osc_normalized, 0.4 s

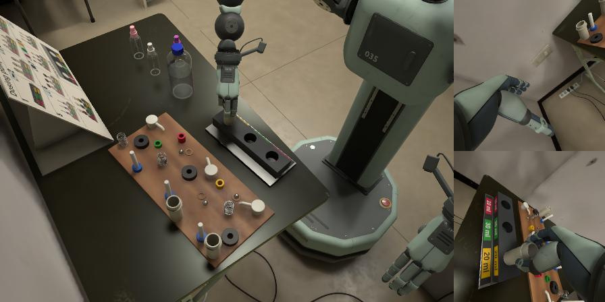R 400 -233 100, 4 0 -100, 71 70 3, 25, tips 13 20 104, 20 57 105, 5 58 105, -9 35 47. L 486 281 216, 0 0 -100, -100 0 0, 81, tips 13 10 103, 18 -89 104, 3 -89 105, -11 -90 102. Base. Camera 845 209 827, -39 -40 -83, -73 69 1

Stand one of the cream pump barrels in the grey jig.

[0.000, 0.001, -0.071, 0.000, 0.000, 0.000, 0.75, 0.000, 0.000, 0.000, 0.000, 0.000, 0.000, 0.000, 0.000, 0.000, 0.000, 0.000, 0.000, 0.000, 0.000, 0.000, 0.000, 0.000, 0.000, -1.00, 0.000, 0.000, 0.000, 0.000, 0.000, 0.000, 0.000, 0.000, 0.000, 0.000, 0.000, 0.000, 0.000, 0.000, 0.000]
